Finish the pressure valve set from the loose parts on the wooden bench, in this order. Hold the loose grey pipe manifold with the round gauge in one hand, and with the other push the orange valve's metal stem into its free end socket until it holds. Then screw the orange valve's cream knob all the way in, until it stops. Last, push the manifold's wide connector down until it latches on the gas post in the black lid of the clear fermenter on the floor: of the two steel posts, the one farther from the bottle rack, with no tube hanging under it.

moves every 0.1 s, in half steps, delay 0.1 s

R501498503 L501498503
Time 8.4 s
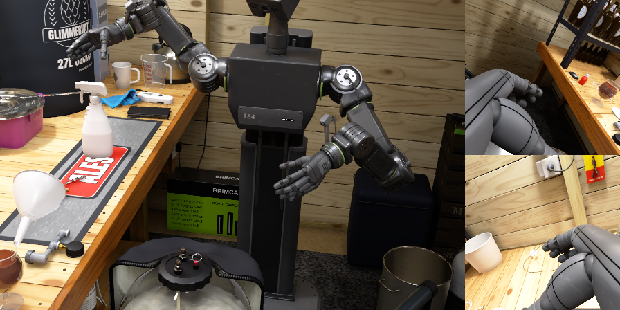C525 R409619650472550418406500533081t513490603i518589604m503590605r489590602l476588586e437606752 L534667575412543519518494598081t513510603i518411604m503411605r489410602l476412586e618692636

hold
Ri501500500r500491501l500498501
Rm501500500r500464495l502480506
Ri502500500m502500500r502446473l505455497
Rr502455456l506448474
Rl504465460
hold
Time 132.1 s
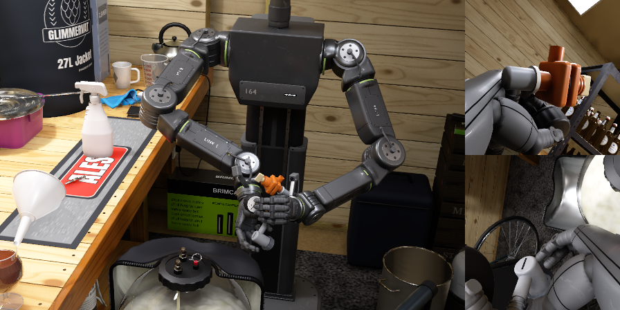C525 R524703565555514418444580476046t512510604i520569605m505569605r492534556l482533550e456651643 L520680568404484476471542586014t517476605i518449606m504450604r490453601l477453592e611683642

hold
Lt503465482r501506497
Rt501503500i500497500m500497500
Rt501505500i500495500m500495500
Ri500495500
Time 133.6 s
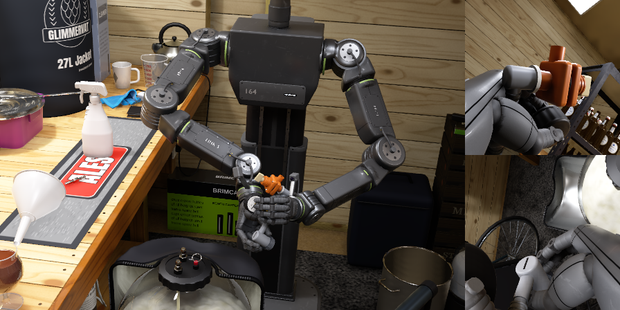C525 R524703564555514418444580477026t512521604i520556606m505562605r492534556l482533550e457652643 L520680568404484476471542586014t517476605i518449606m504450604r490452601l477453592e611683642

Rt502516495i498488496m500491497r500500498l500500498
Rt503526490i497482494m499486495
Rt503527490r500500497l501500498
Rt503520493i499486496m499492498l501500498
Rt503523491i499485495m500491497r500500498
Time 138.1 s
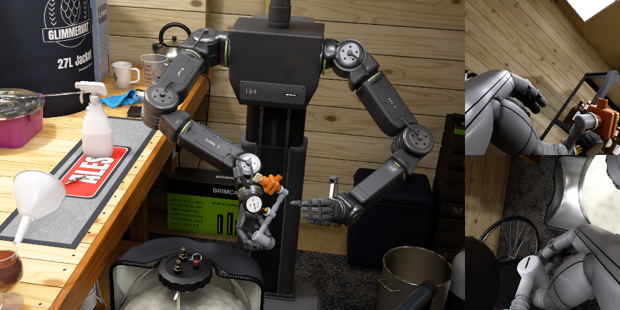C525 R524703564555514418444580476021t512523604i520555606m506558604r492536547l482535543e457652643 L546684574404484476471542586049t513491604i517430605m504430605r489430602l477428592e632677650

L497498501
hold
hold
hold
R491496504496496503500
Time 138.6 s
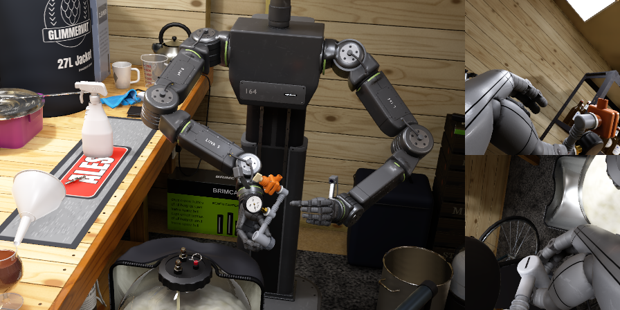C525 R524703564555514418444580476021t512523604i520555606m506558604r492536547l482535543e457652643 L546684574404484476471542586049t513491604i517430605m504430605r489430602l477428592e632677650

R480494508494492506500
R459490512487484511500 L498498504
R441486518482476517500
R422484524476468524500
R412482530473464529500
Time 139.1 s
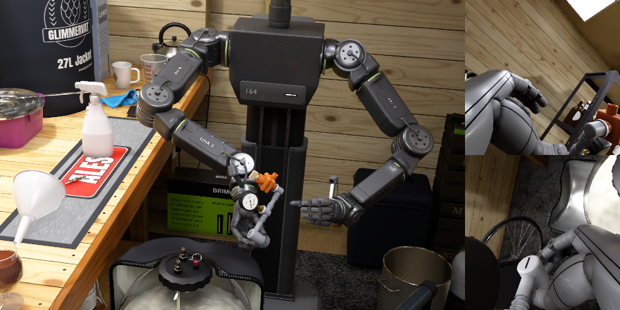C525 R520702565560513421442576469021t512523604i520555606m506558604r492536547l482535543e452651645 L546684574404484476471542586049t513491604i517430605m504430605r489430602l477428592e632677650

R406484536472462532500t503523491i498485494m499492497
R407486539472462535500t504526490i498483494m499490497
R410490543471464537500t505529488i497482493m499488496
R412492546471464537500
R417498549473466538500
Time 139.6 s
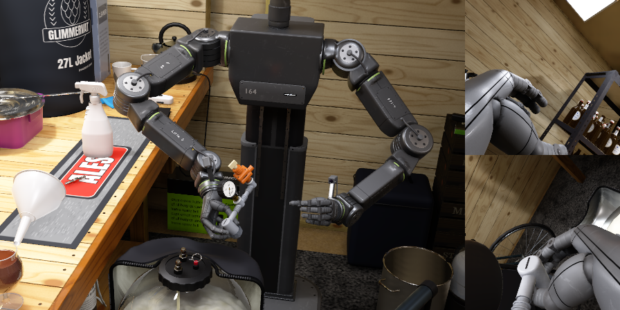C525 R502699572575514436439553441020t512524604i520555605m506558605r492536547l482535543e433646657 L546684574404484476471542586049t513491604i517430605m504430605r489430602l477428592e632677650

R421502551475468539500
R426506554474470541500
R427508556475472543500
R429512562476472546500
R431514566477472547500
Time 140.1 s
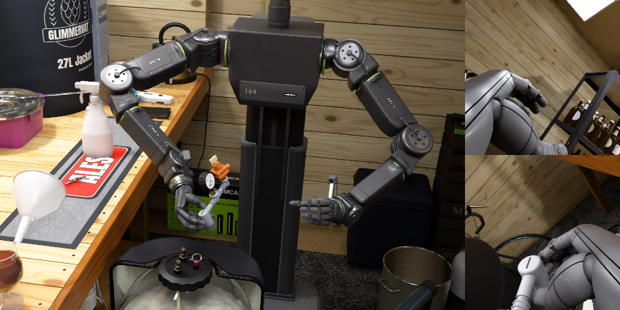C525 R489700581582524448442528423021t512524604i519555605m505558605r492536547l482535543e424646668 L546684574404484476471542586049t513491604i517430605m504430605r489430602l477428592e632677650

R439518565480474546500
R446516560482478543500
R460514549487482534500
R471510537491488525500
R483506523494492515500
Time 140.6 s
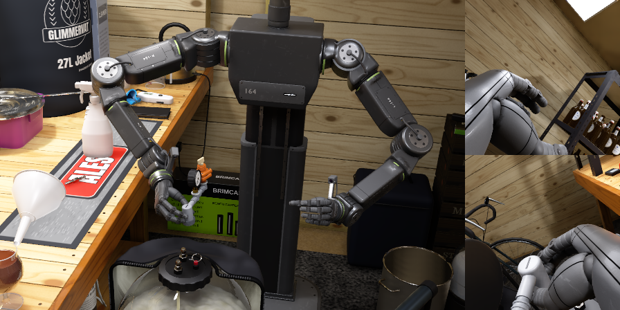C525 R477704593580542457452500412021t512524604i519555605m505558605r492536547l482535543e416644682 L546684574404484476471542586049t513491604i517430605m504430605r489430602l477428592e632677650

hold
hold
hold
R501498503
hold
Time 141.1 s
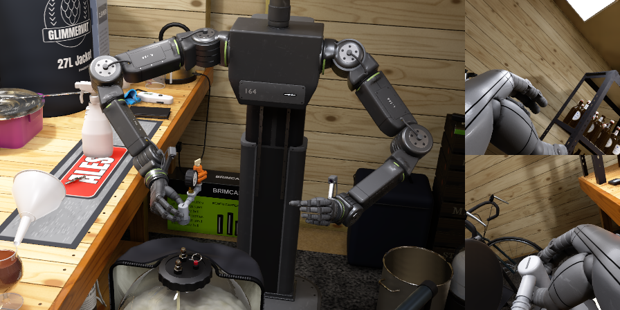C525 R475705595579545458455496411021t512524604i519555605m505558605r492536547l482535543e416644683 L546684574404484476471542586049t513491604i517430605m504430605r489430602l477428592e632677650

hold
R501502503
R501510503502500501500
R501522503
R502534501504500500500
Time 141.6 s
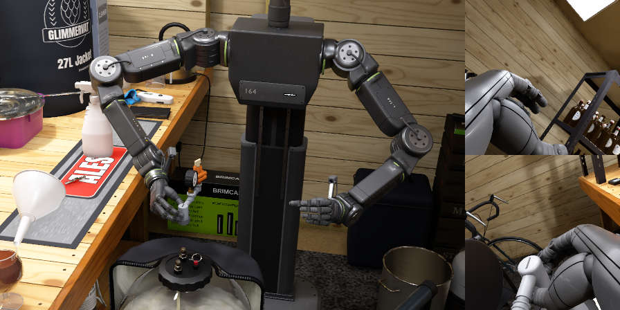C525 R475705595579545458455496411021t512524604i519555605m505558605r492536547l482535543e416645683 L546684574404484476471542586049t513491604i517430605m504430605r489430602l477428592e632677650

R502546501
R502552501
R501554503504500500500
R501550503
R501542503
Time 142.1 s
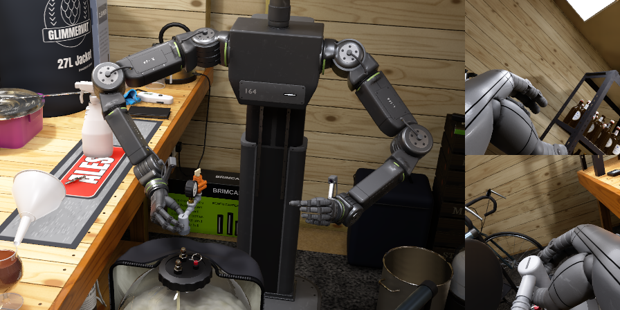C525 R475715595579546459455498411021t512524604i519555605m505558605r492536547l482535543e418650681 L546684574404484476471542586049t513491604i517430605m504430605r489430602l477428592e632677650

R501536503
R501524503
R501518503
hold
hold
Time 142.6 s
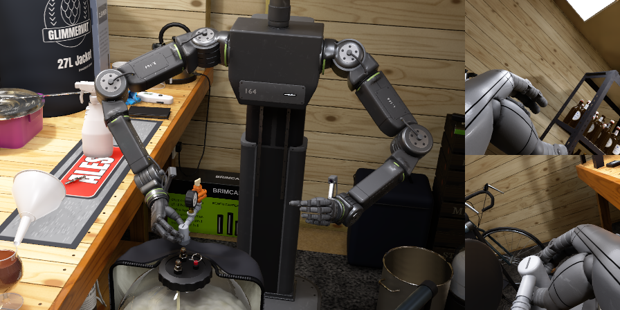C525 R475720595579546459455498411021t512524604i519555605m505558605r492536547l482535543e420653680 L546684574404484476471542586049t513491604i517430605m504430605r489430602l477428592e632677650

hold
hold
R501500503t504528487
R501502503
R501506503
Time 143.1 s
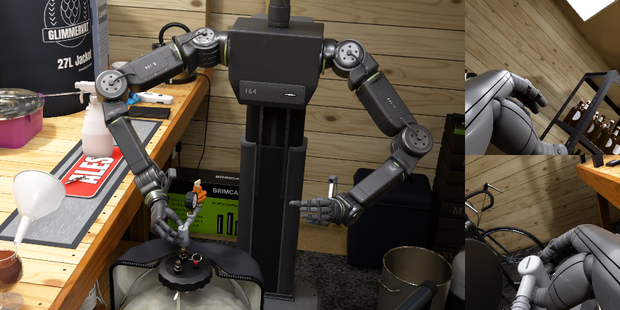C525 R475721595579547459455498411020t511524604i519555605m505558605r492536547l482535543e420654679 L546684574404484476471542586049t513491604i517430605m504430605r489430602l477428592e632677650

R501510503
R501512503
R501514503
R502516501
R502518501
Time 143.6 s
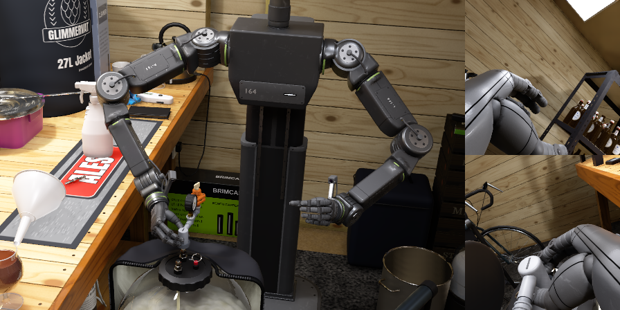C525 R475723595579547459455498411020t511524603i519555605m505558605r492536547l482535543e420655679 L546684574404484476471542586049t513491604i517430605m504430605r489430602l477428592e632677650

R501518503
R499518502
R501516503
R501512503
R501508503
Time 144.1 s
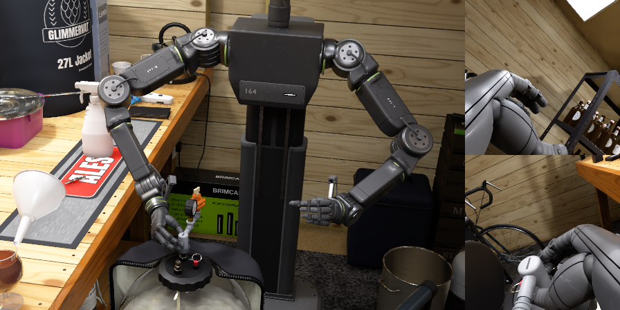C525 R475727595579546459455498411020t511524603i519555605m505558605r492536547l482535543e422657678 L546684574404484476471542586049t513491604i517430605m504430605r489430602l477428592e632677650

hold
hold
hold
Rt506528488
hold
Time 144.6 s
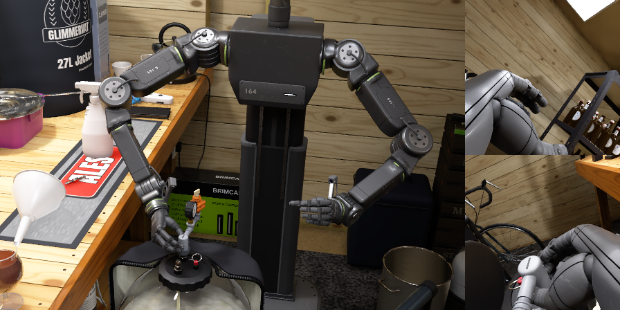C525 R475728595579546459455498411020t511524603i519555605m505558605r492536547l482535543e422658678 L546684574404484476471542586049t513491604i517430605m504430605r489430602l477428592e632677650

Rt506531486i498480493m499485494
R500500500t506534483i498479491m499484493
R500502500t507537481i497476490m499482492
R499506502i496477491
R501508503
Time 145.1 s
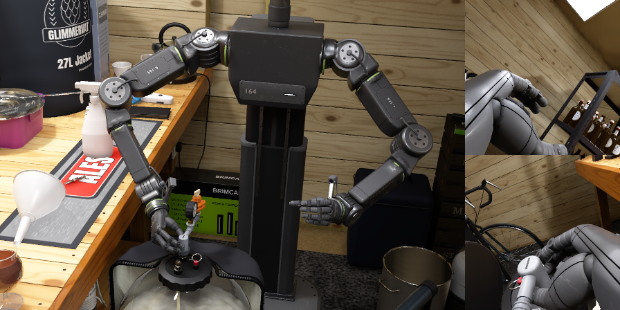C525 R475728595579547459455498411020t511524603i521554605m505558605r492536547l482535543e422658678 L546684574404484476471542586049t513491604i517430605m504430605r489430602l477428592e632677650

R501510503
R502512501
R502510501
R501510503
L500500500
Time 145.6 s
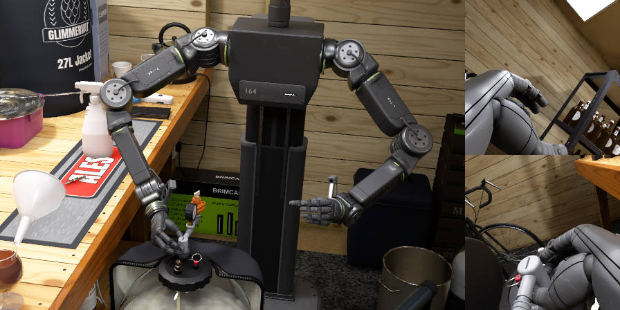C525 R475730595579546459455498411020t512524604i520554606m505558605r492536547l482535543e423659677 L546684575404484476471542586049t513491604i517430605m504430605r489430602l477428592e632677650

hold
hold
hold
R501510503
R502512501
